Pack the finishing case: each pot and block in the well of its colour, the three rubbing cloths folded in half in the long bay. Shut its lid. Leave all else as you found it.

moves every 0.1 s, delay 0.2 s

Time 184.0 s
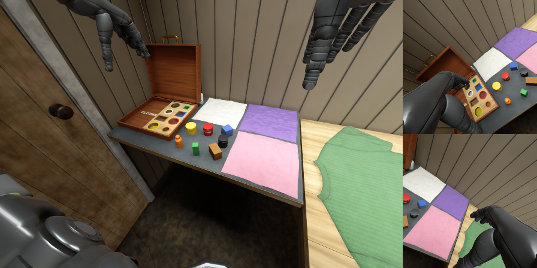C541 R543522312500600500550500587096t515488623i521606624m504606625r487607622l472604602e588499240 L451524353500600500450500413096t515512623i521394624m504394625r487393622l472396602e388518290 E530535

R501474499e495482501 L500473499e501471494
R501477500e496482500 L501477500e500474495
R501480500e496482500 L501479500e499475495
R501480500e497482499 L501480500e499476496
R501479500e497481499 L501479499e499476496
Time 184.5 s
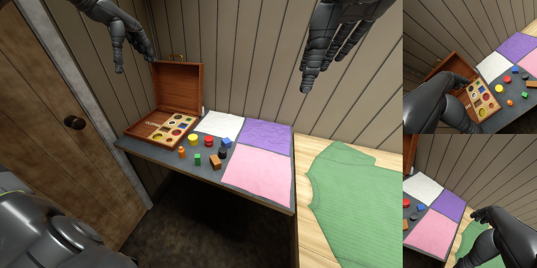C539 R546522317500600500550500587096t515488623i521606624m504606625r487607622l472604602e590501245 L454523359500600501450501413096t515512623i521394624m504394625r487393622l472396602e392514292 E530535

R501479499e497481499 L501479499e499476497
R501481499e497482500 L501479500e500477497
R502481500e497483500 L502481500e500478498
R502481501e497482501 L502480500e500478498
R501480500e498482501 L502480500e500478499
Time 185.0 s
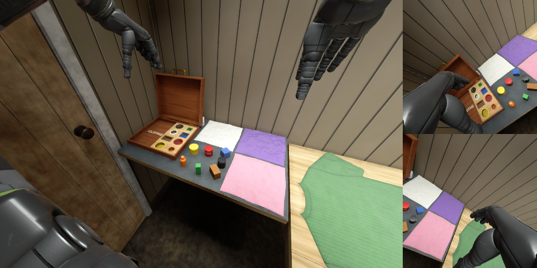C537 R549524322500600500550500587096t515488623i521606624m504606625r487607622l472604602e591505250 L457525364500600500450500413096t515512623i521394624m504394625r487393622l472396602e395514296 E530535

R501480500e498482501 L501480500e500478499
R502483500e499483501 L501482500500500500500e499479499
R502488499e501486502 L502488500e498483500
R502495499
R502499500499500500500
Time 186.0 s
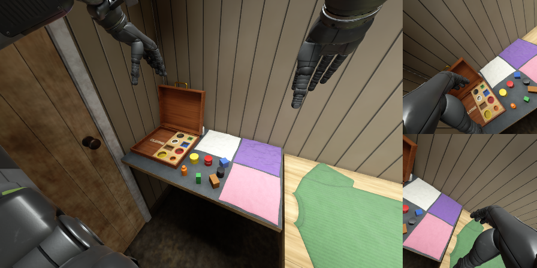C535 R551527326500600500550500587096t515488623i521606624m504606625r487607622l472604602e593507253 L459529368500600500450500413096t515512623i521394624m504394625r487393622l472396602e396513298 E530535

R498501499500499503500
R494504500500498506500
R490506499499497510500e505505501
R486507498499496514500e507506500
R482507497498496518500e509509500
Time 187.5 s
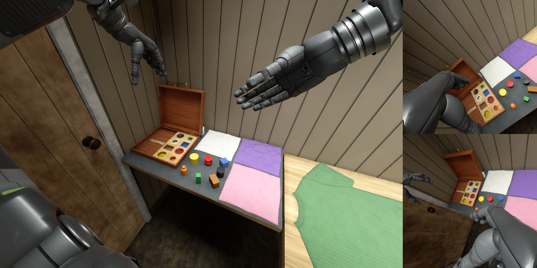C535 R520521318409537482505554584096t515488623i521606624m504606625r487607622l472604602e609525252 L459529368500600500450500413096t515512623i521394624m504394625r487393622l472396602e396513298 E530535

R522450498478506551500e519530488
R536451505475507552500e518532487
R551458512471508553500e517532485
R564467517469508553500e517531481
R573481522467507552500e515532481
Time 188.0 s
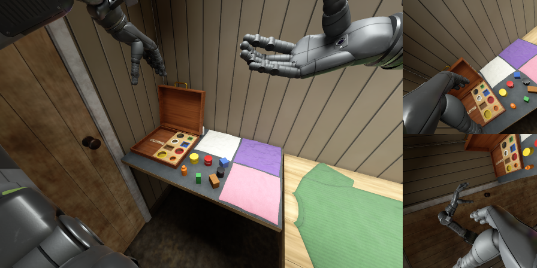C535 R530492318418443498454565560096t515488623i521606624m504606625r487607622l472604602e619540247 L459529368500600500450500413096t515512623i521394624m504394625r487393622l472396602e396513298 E530535

R579498525465507552500e513531480
R583516527463507552500e512529477
R581533525463507550500
R575551521462507548500
R566564515462506546500e507524476
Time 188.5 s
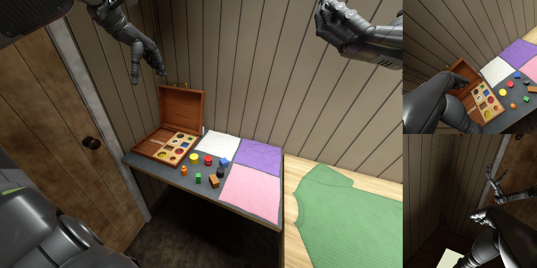C535 R573490334497417556412529537096t515488623i521606624m504606625r487607622l472604602e626556236 L459529368500600500450500413096t515512623i521394624m504394625r487393622l472396602e396514298 E530535

R556574507461506544500e506521475
R543581498462505541500e505519474
R531585488462505539500e504516473
R521585479462505537500e503514473
R514579471463506535500e502510475
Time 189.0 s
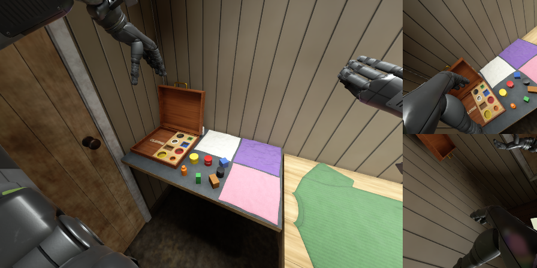C535 R605530339546494589412482544096t515488623i521606624m504606625r487607622l472604602e630567222 L459529368500600500450500413096t515512623i521394624m504394625r487393622l472396602e396513298 E530535

R513571464464509534500e502505475
R517558460467513533500e502500475
R522545458470517531500
R522533458473519528500
R519526459476519524500
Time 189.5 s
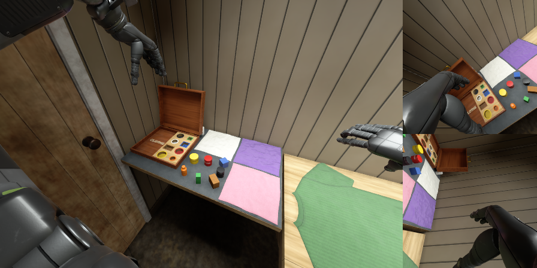C535 R613572321536573559440471574096t515488623i521606624m504606625r487607622l472604602e631572208 L459529368500600500450500413096t515512623i521394624m504394625r487393622l472396602e396513298 E530535

R514520462479517521500
R510516465482516518500
R507511470484514515500
R505508474487512512500
R504505480490510509500
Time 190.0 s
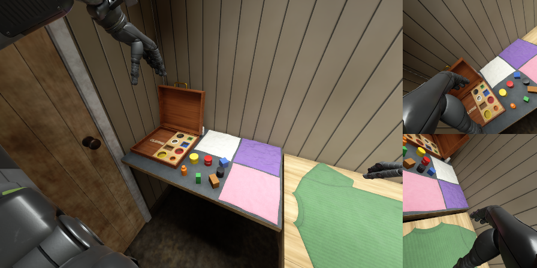C535 R620585299513598516477487597096t515488623i521606624m504606625r487607622l472604602e631568198 L459529368500600500450500413096t515512623i521394624m504394625r487393622l472396602e396513298 E530535

R503504485492507507500
R502502491495504504500
R501500496
hold
R500499500500500500500
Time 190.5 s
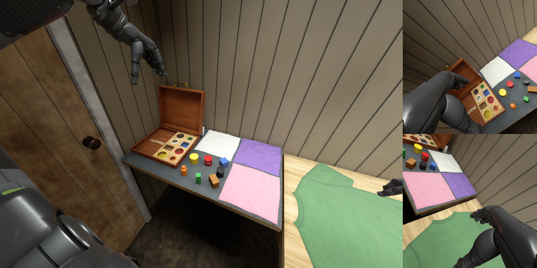C535 R621587290500600500492500600096t515488623i521606624m504606625r487607622l472604602e631567194 L459529368500600500450500413096t515512623i521394624m504394625r487393622l472396602e396513298 E530535

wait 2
R500500500
L496502501500499500500
L490506503499498499500
L484512505499496497500
L480517507499495496500e487518498
L477524509498494496500e485522498
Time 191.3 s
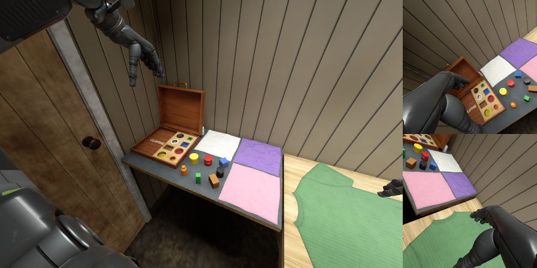C535 R621588290500600500492500600096t515488623i521606624m504606625r487607622l472604602e631567194 L456530369501600499452500412096t515512623i521394624m504394625r487393622l472396602e394515298 E530535

L476530509497494496500e484528500
L478537510496495495500e484535502
R500500500 L484544510496496494500e486541504
L492549509495496494500e489545507
L503553508495498494500e494548511
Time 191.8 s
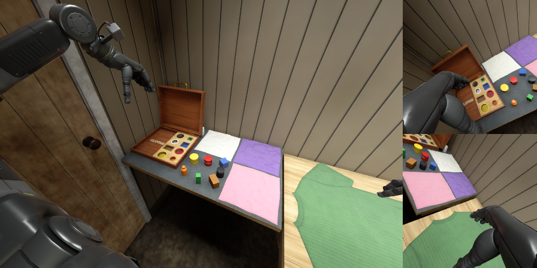C535 R621588290500600500492500600096t515488623i521606624m504606625r487607622l472604602e631567194 L445547374511599495461499408096t515512623i521394624m504394625r487393622l472396602e387529298 E530535

L516556507494501494500e500549515
L531557505494504494500e507552520
Re500502501 L545555502495507494500e515551524
L559550498496510495500e523548527
L571543493497513496500e532543532
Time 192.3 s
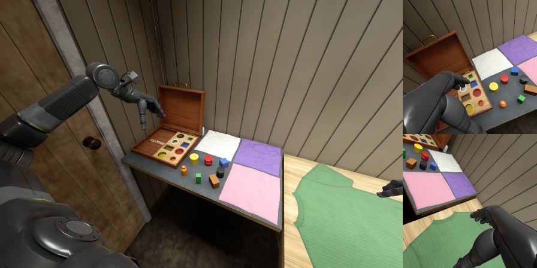C535 R621588290500600500492500600096t515488623i521606624m504606625r487607622l472604602e631567194 L453577377522596484459495409096t515512623i521394624m504394625r487393622l472396602e385556306 E530535

L580536486498515497500e538535533
L585529480500517498500e544528533
L587521473502519500500e548521532
L586514467504520501500e552513531
L580508464506519501500e551506527
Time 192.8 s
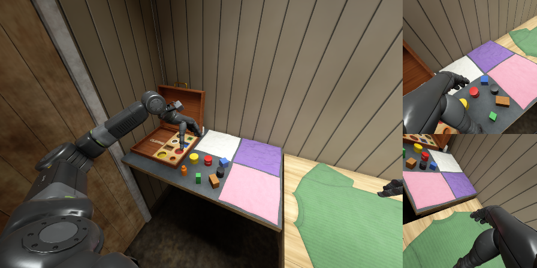C535 R621588290500600500492500600096t515488623i521606624m504606625r487607622l472604602e631567194 L493597370522594475436494423096t515512623i521394624m504394625r487393622l472396602e403577322 E530535

L574503460508519502500e552499524
L565500458509518503500e550494520
L557499458510517503500e547489517
L547498461510516502500e542489512
L538498464510514502500e537488509
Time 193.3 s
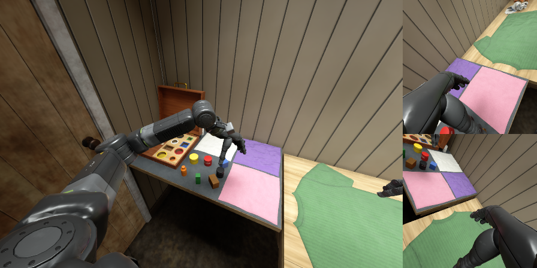C535 R621588290500600500492500600096t515488623i521606624m504606625r487607622l472604602e630567194 L532600350508598482413498450096t515512623i521394624m504394625r487393622l472396602e431579336 E530535

L530498469509511502500e532487506
L523499474507509502500e527489504
L516498481506508502500e520489503
L510500487505506501500e512491502
L504499493e508496500
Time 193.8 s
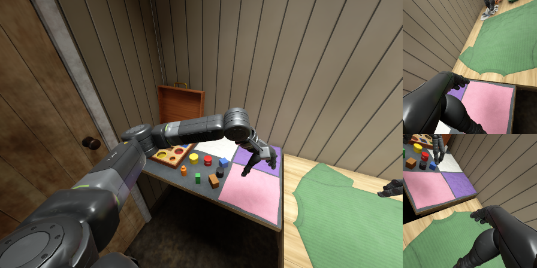C535 R621588290500600500492500600096t515488623i521606624m504606625r487607622l472604602e630567194 L550600334501600497404500471096t515512623i521394624m504394625r487393622l472396602e450572341 E530535

L500499497
hold
L498499499500500500500
hold
B501502501
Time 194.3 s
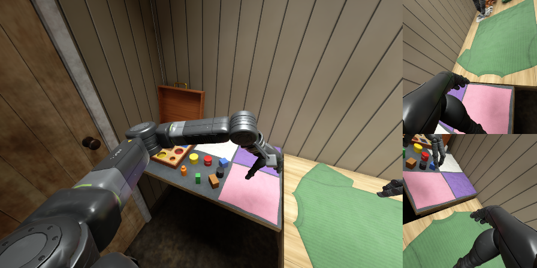C535 R621588290500600500492500600096t515488623i521606624m504606625r487607622l472604602e630567194 L553600332500600500403500474096t515512623i521394624m504394625r487393622l472396602e454570341 E530535

L499499500 B503510505
B508524511
B512536516
B512538517
B510531514
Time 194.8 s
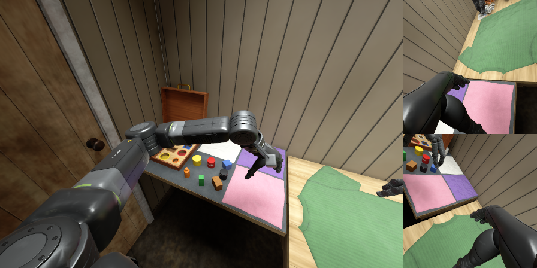C535 R620588291500600501492499600096t515488623i521606624m504606625r487607622l472604602e629567194 L551600333499600501403500474096t515512623i521394624m504394625r487393622l472396602e453571343 E530535

B506517507
B507507505
B516508510
B530516519
B540524526
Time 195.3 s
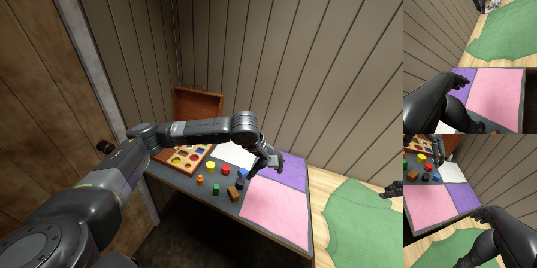C535 R622587289500600500492500600096t515488623i521606624m504606625r487607622l472604602e631567192 L554600331500600500403500475096t515512623i521394624m504394625r487393622l472396602e456570341 E530535

B545529529
B544528528
B537523523
B523515515
B509506506
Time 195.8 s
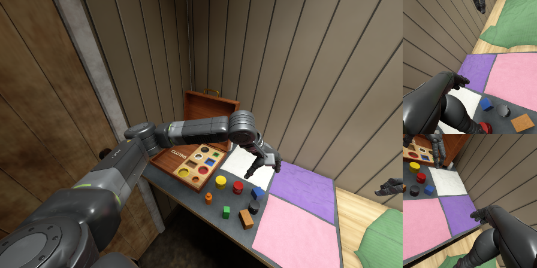C536 R620588289500600499491501600096t515488623i521606624m504606625r487607622l472604602e631567188 L552601331500600499403500474096t515512623i521394624m504394625r487393622l472396602e454570336 E530535

hold
hold
hold
hold
hold
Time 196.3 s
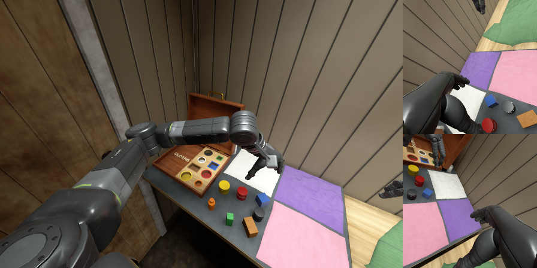C535 R621587289500600500492500600096t515488623i521606624m504606625r487607622l472604602e630567194 L552600331500600501403500475096t515512623i521394624m504394625r487393622l472396602e454570342 E530535

hold
hold
hold
hold
hold
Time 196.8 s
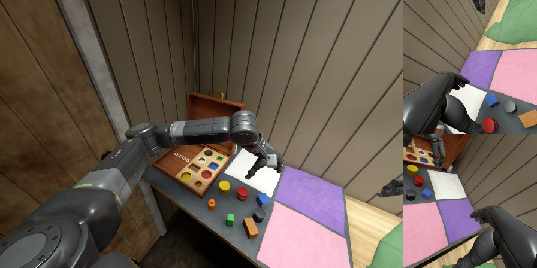C535 R621588290500600500492500600096t515488623i521606624m504606625r487607622l472604602e630567193 L553600332500600500403500474096t515512623i521394624m504394625r487393622l472396602e454570341 E530535

E493508
E475527
E456547
E451553
E464540
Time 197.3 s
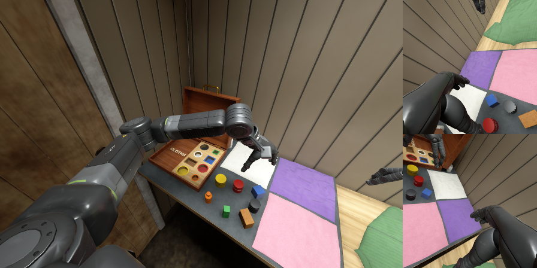C539 R617587297500600500486500599096t515488623i521606624m504606625r487607622l472604602e632566201 L547599335500600500405500469096t515512623i521394624m504394625r487393622l472396602e448569339 E527538

hold
hold
hold
hold
hold
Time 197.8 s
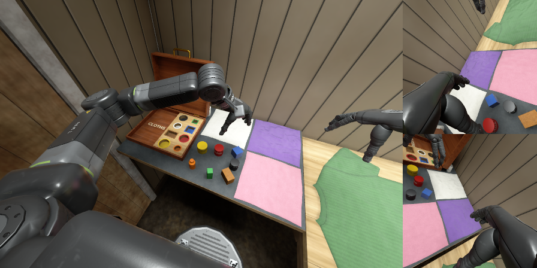C548 R606583315500600500471500596096t515488623i521606624m504606625r487607622l472604602e635562223 L530596343500600500411500455096t515512623i521394624m504394625r487393622l472396602e432566332 E518548

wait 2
Lr500502500
Li501500500m501500500r500520501l501508504
Li502500500r501551487l503537506
Li502500500m502500500r502562457l507561486
Lr502541448l506552460
Ll504525456
Lr501501485l500503475
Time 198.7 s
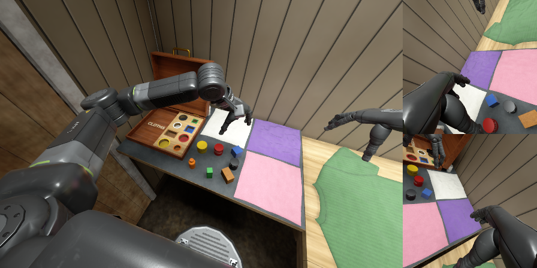C548 R606583316500600500471500596096t515488623i521606624m504606625r487607622l472604602e635563223 L530596343500600500411500455096t515512623i523395624m506394625r489456593l477449599e432566332 E518548

Lr500500495l501500492
Lt500498501i500506501m500503500r500500497l500500495
L500502500t500492501i500511501m500508500
L501507501t500489501i501514501m500512500
L503513502t500488501i501512500m500512500
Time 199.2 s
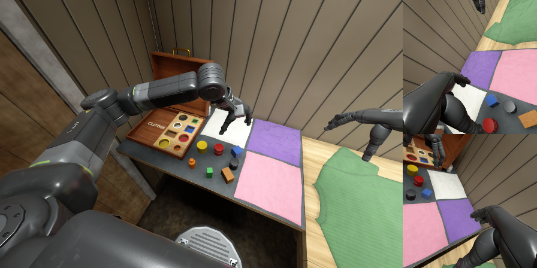C548 R606583316500600500471500596096t515488623i521606624m504606625r487607622l472604602e635563223 L530596343500600500411500455096t515511623i523399625m506396625r490460567l479461561e432566332 E518548

L505516503t500488500i500511500m500512500
L506519504t500489500i500504500m500511500l501500500
L507520504t500495500i500503500m500505500
L507520503t500499500i500501500m501500500
L506520503t500495500i500504500m500502500r500499499l500500499
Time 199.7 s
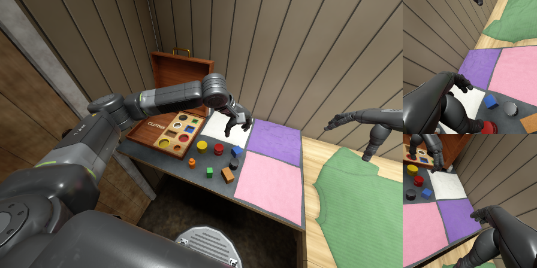C548 R606583316500600500471500596096t515488623i521606624m504606625r487607622l472604602e635563223 L534604345500600500411500455062t515492624i524415626m506415625r490460566l479461560e434570331 E518548

L506519504t500499500i500501500m500502500r500499500
L506519504500501499500t500496500i500502500m500503500
L507519504t499500500i500499500m500501500
L507520504
L507520504t500501500
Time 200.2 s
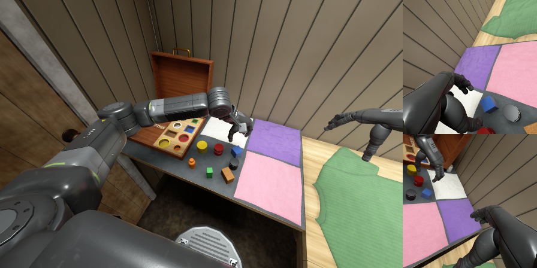C548 R606583316500600500471500596096t515488623i521606624m504606625r487607622l472604602e635562223 L538615347500600500410500456056t515489625i524418626m506417625r490459566l479461559e437575331 E518548

L506520503
L505518503
L505516503
L504512502e506502500
L502507501e504498501
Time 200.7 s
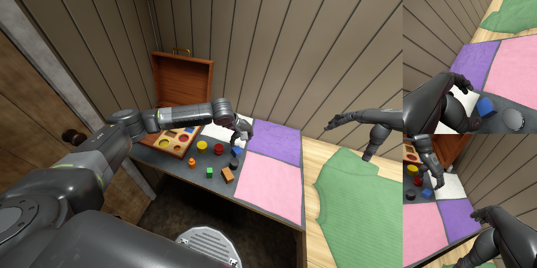C548 R606583315500600500471500596096t515488623i521606624m504606625r487607622l472604602e635562223 L542626349500600500410500456057t515490625i524417626m506417625r490459566l479461559e441581329 E518548

Le502500500
hold
L499499499
hold
hold
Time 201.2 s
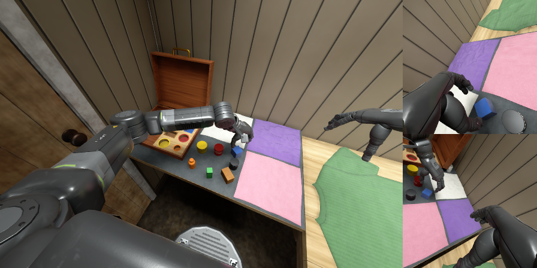C548 R606583316500600500471500596096t515488623i521606624m504606625r487607622l472604602e635562223 L543629350500600500410500456057t515490625i524417626m506417625r490459566l479461559e443582329 E518548

hold
L498498500
hold
L498498499
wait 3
L499502500
L499505500
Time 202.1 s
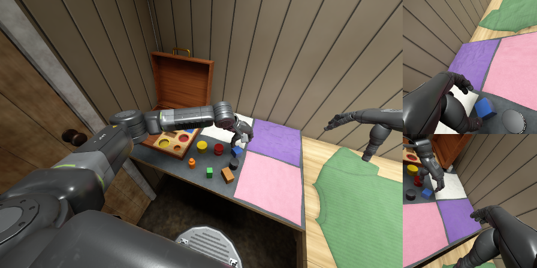C548 R606583316500600500471500596096t515488623i521606624m504606625r487607622l472604602e635563223 L543629350500600500410500456057t515490625i524417626m506417625r490459566l479461559e442582329 E518548

L499511499
L499515499
L499518500500501501500
L500518500
L500517499
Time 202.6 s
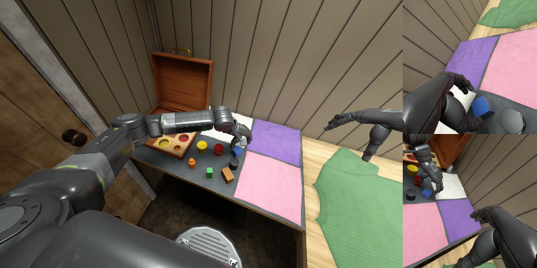C548 R606583316500600500471500596096t515488623i521606624m504606625r487607622l472604602e635562223 L543635350500600500410500456057t515490625i524417626m506417625r490459566l479461559e443584328 E518548

L499515500
L499510500
L498506500
hold
hold
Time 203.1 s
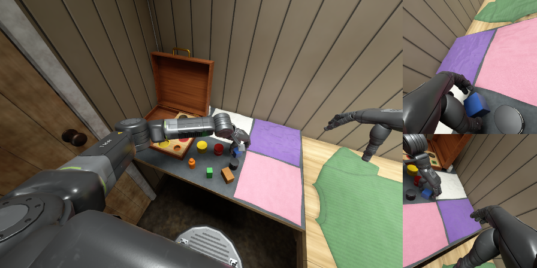C548 R606583316500600500471500596096t515488623i521606624m504606625r487607622l472604602e635563223 L543643350499600500410499457057t515490625i524417626m506417625r490459566l479461559e444588326 E518548

hold
Lt500495500i500505500m500506500
Lt500489500i500511500m500511500
Lt500488500i500512500m500512500
L499499499t500489500i500512500m500512500
Li500506500m500505500
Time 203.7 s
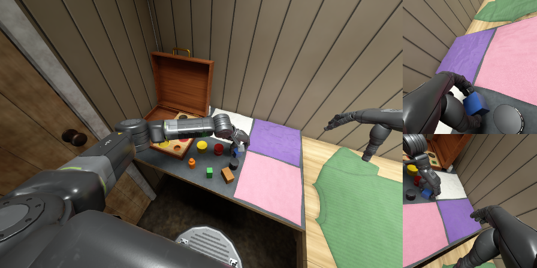C548 R606583316500600500471500596096t515488623i521606624m504606625r487607622l472604602e635563223 L543643350499600500410499457043t515483625i524424626m506425625r490459566l479461559e444588326 E518548

Lt500497499i500502499m500501499
Lt501489497i499504498m500504497r500500498l500499498
Lt502483496i499507498m500507497r500500497l501500497
Lt502483496i499508498r500500497l501499497
Lt501482496i499510498m499509498r500500497l501499498
Lt501483496r500500497l501499498
